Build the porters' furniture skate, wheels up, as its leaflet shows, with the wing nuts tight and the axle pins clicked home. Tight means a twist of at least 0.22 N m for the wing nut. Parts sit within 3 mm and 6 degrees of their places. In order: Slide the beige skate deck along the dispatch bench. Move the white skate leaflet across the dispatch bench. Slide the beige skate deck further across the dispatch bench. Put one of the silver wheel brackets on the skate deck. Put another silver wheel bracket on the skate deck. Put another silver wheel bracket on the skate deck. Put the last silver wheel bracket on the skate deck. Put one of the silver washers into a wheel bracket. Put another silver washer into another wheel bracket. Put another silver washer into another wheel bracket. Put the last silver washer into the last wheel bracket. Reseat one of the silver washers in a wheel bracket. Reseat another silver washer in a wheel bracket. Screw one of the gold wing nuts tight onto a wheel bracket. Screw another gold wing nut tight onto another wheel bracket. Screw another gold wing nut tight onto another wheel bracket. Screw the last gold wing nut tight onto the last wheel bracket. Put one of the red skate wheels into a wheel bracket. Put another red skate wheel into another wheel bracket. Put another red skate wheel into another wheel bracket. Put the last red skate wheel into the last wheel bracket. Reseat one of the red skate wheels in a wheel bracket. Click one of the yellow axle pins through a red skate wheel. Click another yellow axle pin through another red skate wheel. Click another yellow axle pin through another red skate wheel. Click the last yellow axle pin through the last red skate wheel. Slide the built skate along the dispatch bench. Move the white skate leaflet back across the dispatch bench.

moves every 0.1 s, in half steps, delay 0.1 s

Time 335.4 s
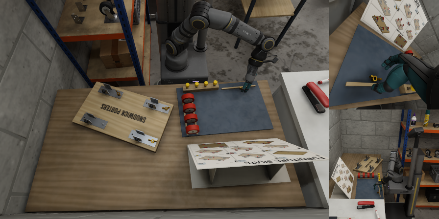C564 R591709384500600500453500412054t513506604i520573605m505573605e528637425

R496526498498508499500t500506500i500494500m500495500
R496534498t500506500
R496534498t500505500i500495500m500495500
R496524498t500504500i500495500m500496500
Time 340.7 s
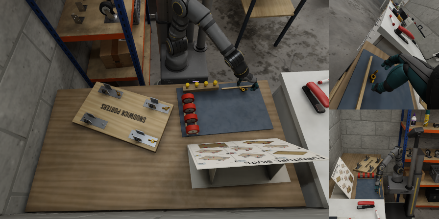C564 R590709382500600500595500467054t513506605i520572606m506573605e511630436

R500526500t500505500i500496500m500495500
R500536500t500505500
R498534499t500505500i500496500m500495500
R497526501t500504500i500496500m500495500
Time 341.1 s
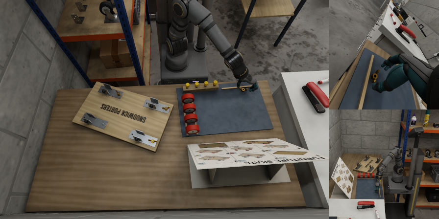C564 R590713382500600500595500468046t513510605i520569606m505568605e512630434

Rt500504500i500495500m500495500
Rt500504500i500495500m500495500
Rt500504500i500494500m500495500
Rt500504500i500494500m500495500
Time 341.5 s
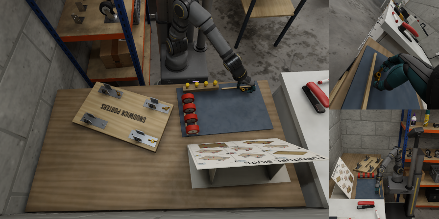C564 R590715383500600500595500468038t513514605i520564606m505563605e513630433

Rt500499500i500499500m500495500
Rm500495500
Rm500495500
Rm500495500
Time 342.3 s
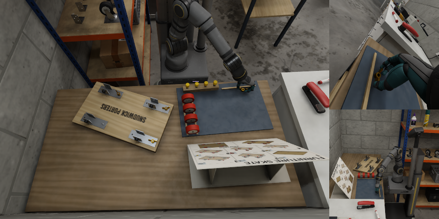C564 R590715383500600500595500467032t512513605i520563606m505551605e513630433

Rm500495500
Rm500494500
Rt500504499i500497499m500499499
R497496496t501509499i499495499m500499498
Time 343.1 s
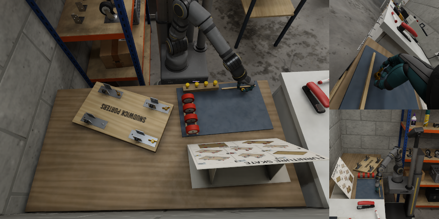C564 R589713382500600500595500467024t512516605i520563606m505542604e512630434

R424512447
R449526464
R475526483t501511498
hold
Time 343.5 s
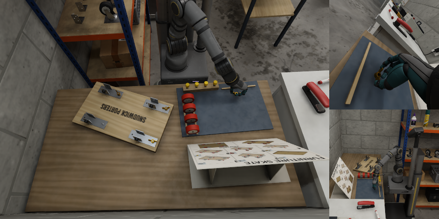C564 R578713374500600500595500468023t512516605i520563605m505541603e510630435

Rt502511498
hold
hold
hold
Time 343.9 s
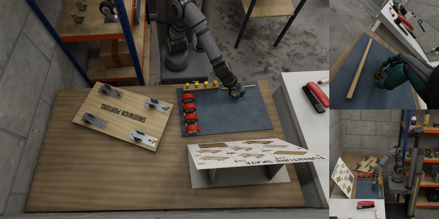C564 R577715374500600500595500468023t511517605i520563605m505541603e510630433

hold
Rt502508499i499492499
Rt501503500i500497500
Rt500499500i500501500m500501500
Rt500499500i500501500m500502500
Rt500498500i500502500m500503500
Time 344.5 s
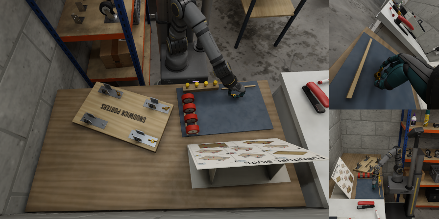C564 R577715374500600500595500468025t512515605i521564606m505541603e510630433

R498496499500502500500t500498500i500502500m500503501
R498476499500510500500t500495500i500505500m500508501
R497456501500524500500t501491500i499510500m500520502
R497442501500550500500m500521502
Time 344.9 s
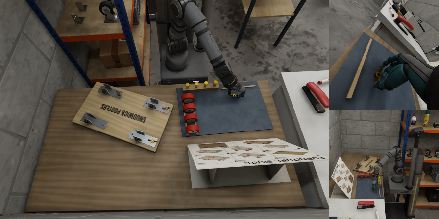C564 R577714374500600500594500466034t511512605i521568606m505548604e510630435

R499442502500574500500t501497500i499504500m501519501
R499454502500590500500i500499500
R501468503498596499500t500501500i500496500
R502482501498600499500t500501500
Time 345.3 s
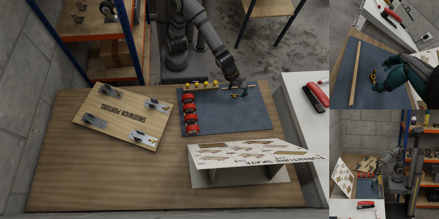C564 R577706374499600501576501435052t512507605i520574606m505570605e508629444

R500490500498604499500
R501496498496608498500
R499502497496612498500
R500514496495606497500
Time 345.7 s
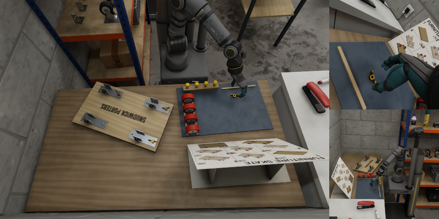C564 R577705375499600502540503408051t512508605i520571606m506570605e510629445

R501534494494594499500
R501540494494570499500e521518407
R500532496e515516433
R499518497496522498500
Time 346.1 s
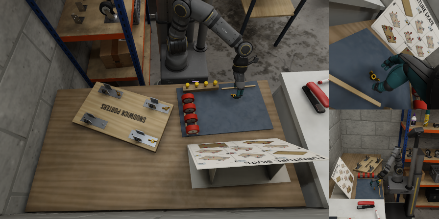C564 R577710375500600501487501401050t512508605i520571606m506570605e513631430

R498506499
hold
hold
hold
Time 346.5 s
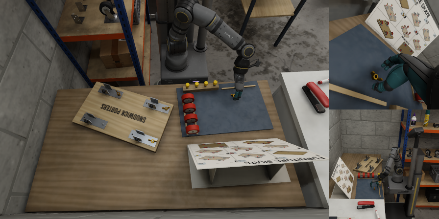C564 R577711375500600500481500402050t512508605i520571606m506570605e513632429

hold
R498512499502494501500t500504500i500497500m500495500
R500524500502488501500
R500534500502488501500t500504500i500497500m500495500
R499534502t500504500i500495500m500495500
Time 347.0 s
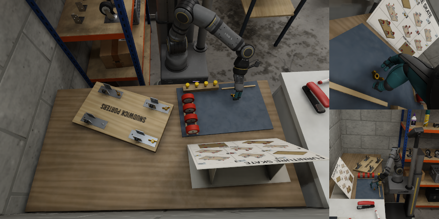C564 R578714375500600500485500401043t512511605i520568606m506566605e514632428

R497524501t500504500m500495500
R498514499501498498500t500504500i500494500m500495500
R498506499t500504500i500493500m500495500
Rt500505500i500493500m500495500
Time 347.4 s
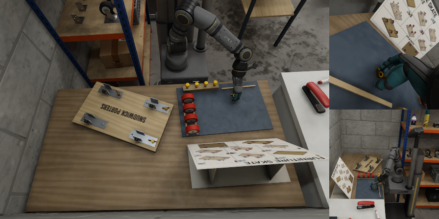C564 R578717375500600501487501401032t513516605i520561606m506560605e514632426

Rt500505500i500493500m500495500
Rt500505500i500493500m500494500
Rt500506500i500493500m500494500
Rt500506500i500493500m500494500
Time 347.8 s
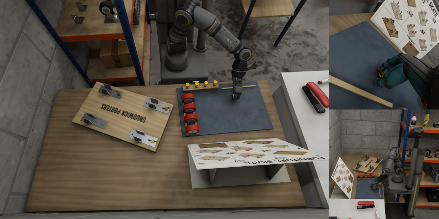C564 R578717375500600501487501401021t513521605i520554606m505554606e514632426

Rt500506500i500492500m500494500
Rt500506499i500492499m500494499
Rt500501500i500496499m500496500
Rt500506498i499496498m500498498
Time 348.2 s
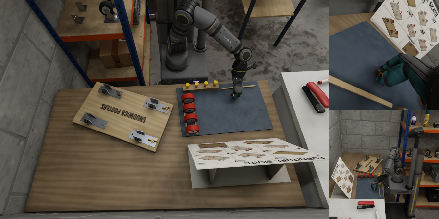C564 R578717375500600501487501401010t513524605i521546606m506548606e514632427

Rt501511497i499496498m499497498
Rt502515496i498495498m499496497
R496494498t502513496
R490470497500502500500i498494498m500494498
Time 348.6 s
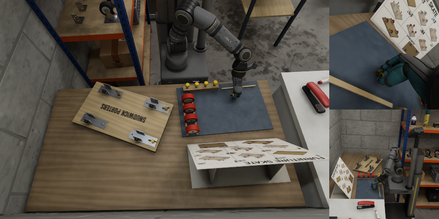C564 R578717375500600501487501401008t512526605i520546606m505548605e514632426

R480440494500506500500i499493498
R458404489500512500500
R432380483500518500500
R399386477500528500500
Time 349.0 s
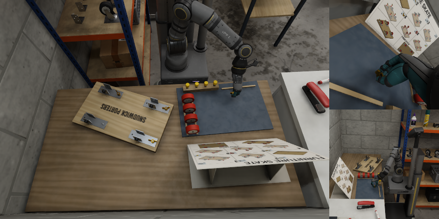C564 R573706373500600501482501402008t513527604i521546606m505548606e511630437

R371408471500536500500
R349442466500542500500
R335468461500546500500
R327486459502548501500
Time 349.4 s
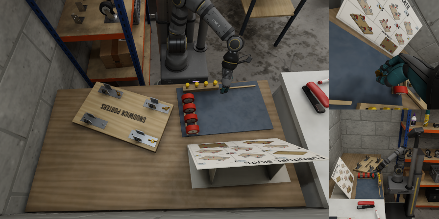C564 R556695369501600500466501406008t512527604i521546606m505548606e510630450

R324494458501550503500
R321498458501550503500
R321500458499552502500
R323500459499552502500
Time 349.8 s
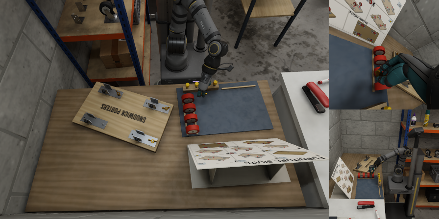C564 R526694363501600500441501419008t512527604i521546606m505548606e510630456

R323502459500552500500
R323502459502550501500
R322502457500550500500t502511497i498492497m500494497
R322502457501550503500
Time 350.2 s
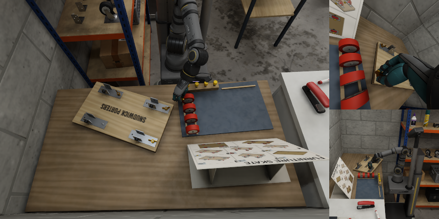C564 R503694357501600501424502435008t512527604i521546606m505548606e510630453

R322502457499550502500
R321500458501550503500
R321500458499550502500
R321502458499550502500
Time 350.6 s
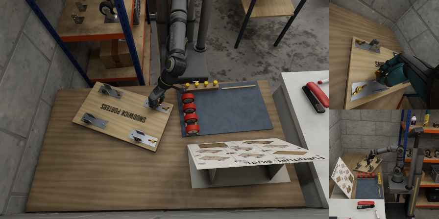C564 R474694351502600501408502460007t512527604i521545606m506548605e504629439

R322502457499552502500
R320502456499552502500
R320502456501552503500
R321504458501550503500t503512497i497493497
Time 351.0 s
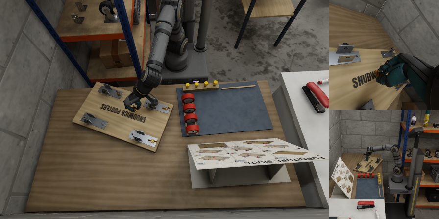C564 R450693345502600500402502482007t512527604i521545606m506548605e497631429

R324506458499550502500
R327518459499548502500
R340536461498546504500
R374566470498536504500
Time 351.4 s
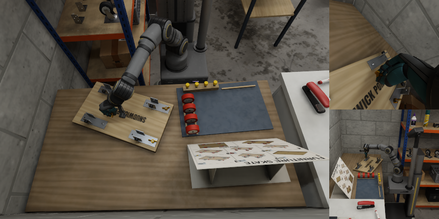C564 R424694339502600500400502508008t513526605i520546606m506547605e485641412

R414584480500524504500
R452572488499514502500
R479546493
Re488510496
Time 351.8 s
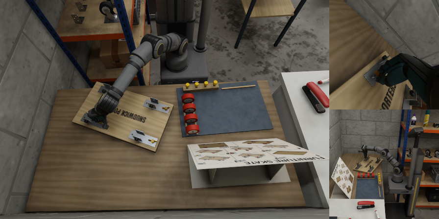C564 R410705336501600500402501521008t513526605i520546606m506547605e476655401

R499508497499500502500
hold
hold
R500500500
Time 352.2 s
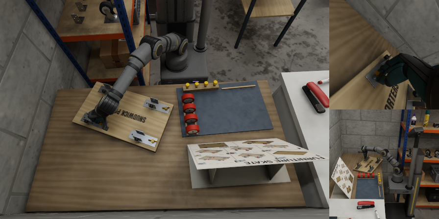C564 R410707336500600500402500521008t513526605i520546606m506547605e475655401

hold
R498504499501500503500
R498510499502500505500
R498512499501500507500
R500512500
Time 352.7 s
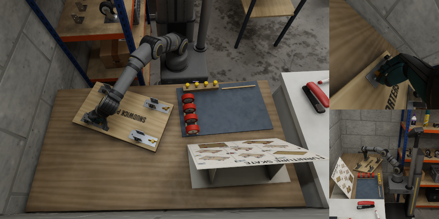C564 R410707336499600500402499521008t513526605i520546606m506547605e475655401

R500508500
R500508500
hold
hold
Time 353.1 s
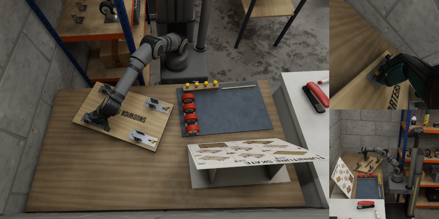C564 R410709336497600500402497521008t513526605i520546606m506547605e476655401

hold
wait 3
R500500500
R502500501
hold
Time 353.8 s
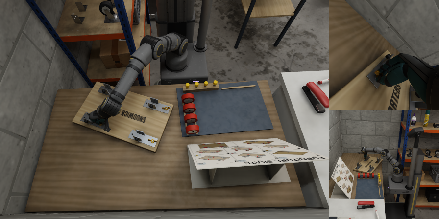C564 R410709336497600500402497521008t513526605i520546606m506547605e476655401

R502500501
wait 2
R500506500
R500510500
hold
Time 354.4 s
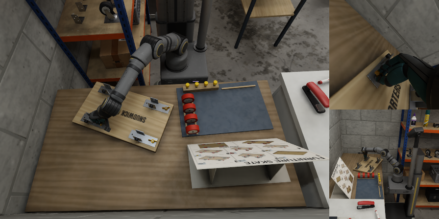C564 R410710336497600500402497521008t513526605i520546606m506547605e476655401

R500506500
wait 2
R500500500t502506498i499497499m499497499
R502498501t499500500i500499500m500500501
R500494500500500496500t500499500i500501500m500501500
R496490498501498494500t500498500i500501500m500502500
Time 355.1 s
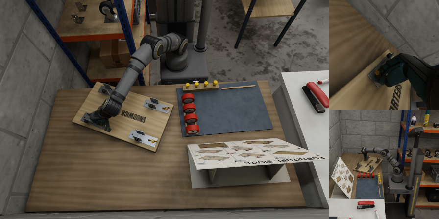C564 R410710336497600500402497521009t513526605i521547606m505548606e476655401

R490486488501480494500t500498500i499502499m500502499
R484486478500460496500t500497500i499503500m500503500
R477490470501444498500t500493500i500511500m500509500
R472492467500436500500t500490500i500515500m500513500
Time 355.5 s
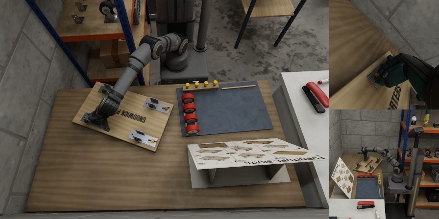C564 R409709335500600500401500514014t513523605i520549606m506550605e475655401

R468496470500434500500t500493499i500511499
R467498476498434499500t500497500
R468498488498434499500t500501500
R468498497497434501500t501504500
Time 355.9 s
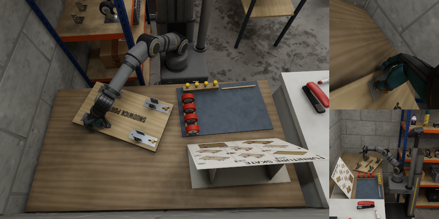C564 R405708330500600501402501481038t512512605i520562605m506563605e471655404

R474498507499434502500t501506499
R481498515499434502500t499507499
R491498522499436502500t498507499
R501498528500442500500t497505499
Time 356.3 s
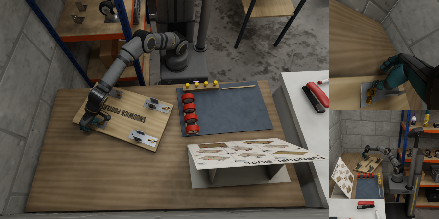C564 R401708330500600501416500445035t516516604i520563605m506563605e465653412

R511498531498456499500t496502500e480480555
R521500529498470499500t496499500e491478547
R528500524500482500500t496497501e500476538
R535502516500488500500t497495501e510476528
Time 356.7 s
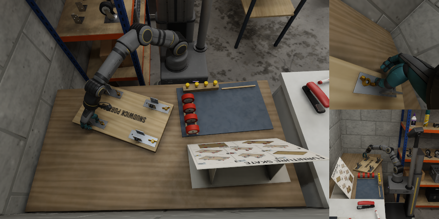C564 R402708334500600500430500429029t514521604i520563605m506563605e463651418

R537502506501490498500t497494501
R539500495501492498500t499493501
R535500485501492498500t500493500
R533500476500492500500t502493500
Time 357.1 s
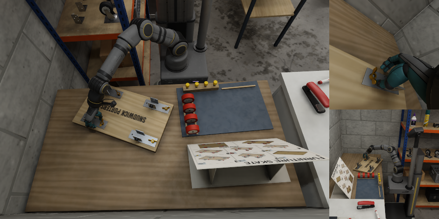C564 R407708336500600500434500425032t509519604i520563605m506563605e465647421

R523500469500492500500t503495500
R514500464500492500500t504497500
R504500462500492500500t505499501
R494500463500492500500t506501501
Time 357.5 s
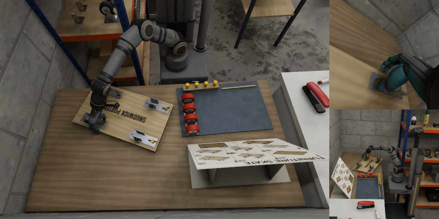C564 R410708332500600500438500422039t509512604i520563605m506563605e465648420

R484500467500492500500t506503500
R475500474500492500500t505505500
R468500483500492500500t503507500
R465500493500492500500t501508500
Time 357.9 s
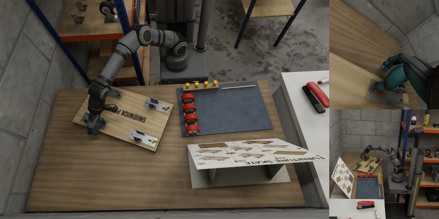C564 R408708327500600501442501419041t515510605i520563605m506563605e462654415

R466500505499492502500t499508499
R468500515499492502500t498507499
R474500525499492502500t497506499
R482500531500492500500t496504500
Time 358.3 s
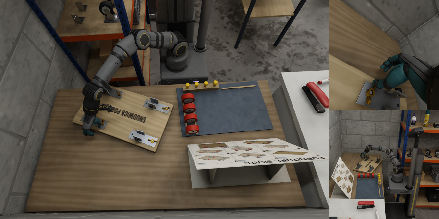C564 R404708327500600500445500417035t517516604i520563605m506563605e460656415

R491500534500492500500t495502500
R502500535500492500500t495499500
R514502534500490500500t495497500
R523500530500490500500t495495500
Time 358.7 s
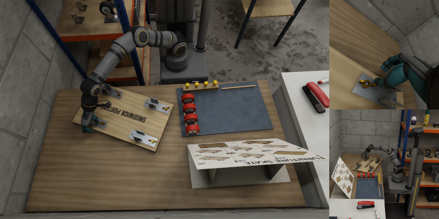C564 R402708331500600500448500415029t515521604i520563605m506563605e459655419

R529502522500490500500t496494500
R536500512501492498500t498493501
R538500500501492498500t500493501
R539500491501492498500t501493501
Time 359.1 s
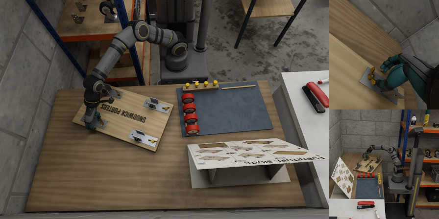C564 R406709335500600500453500412032t509518604i520563605m506563605e460650424

R533500481500492500500t502494500
R528500472500492500500t503495500
R518500466500492500500t505497500
R507500465500492500500
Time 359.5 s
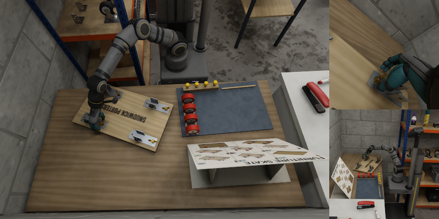C564 R411709332500600500456500410039t508512604i520563605m506563605e461650423

R500500473t506502501
Rt505504501
Rt505506500
Rt503507500
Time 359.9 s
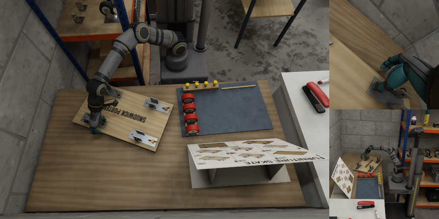C564 R412709329500600500459500409042t512509605i520563605m506563605e460653420

Rt502508500
Rt501508500
Rt501507499
R498500495500498500500t500506499
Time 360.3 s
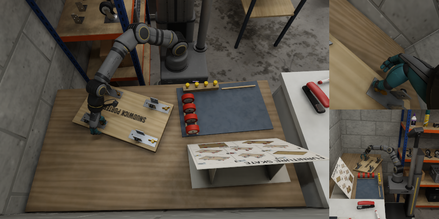C564 R411709329500600500459500409037t515513605i520563605m506563605e460653420

R494498486500496500500t500506499
R489498478500494500500t499505499
R480498478500492500500
R473500483500492500500t498504499
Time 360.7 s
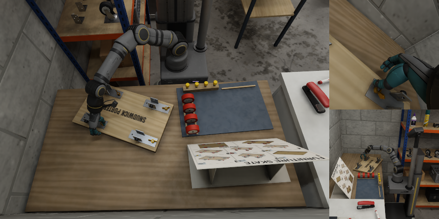C564 R411709327500600500461500408035t515516605i520563605m506563605e459654419

R468502492500492500500
R467502503500492500500
R468502513500492500500t497501500
R473500522500492500500
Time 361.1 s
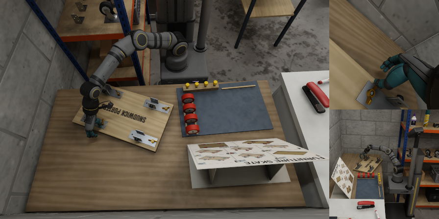C564 R407709325500600500465500406032t515518604i520563605m506563605e457659416

R480500530500492500500t496499500
R491500534500492500500t496498500
R502500535500492500500t496497500
R512500533500492500500t496495501e494480542
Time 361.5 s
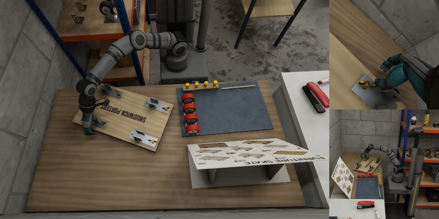C564 R403709330500600500469500405030t513520604i520563605m506563605e455659419

R521500529500492500500t497494501
R529500522500490500500t499494501
R536500514500490500500t500494501
R538500504500490500500t501494500
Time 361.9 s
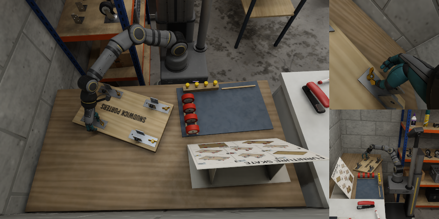C564 R406709334500600500472500404033t510518604i520563605m506563605e454657424

R539500494500492500500t502495500
R536500483500492500500t503496500
R530500473500492500500t504498500
R522500466500492500500t505499500
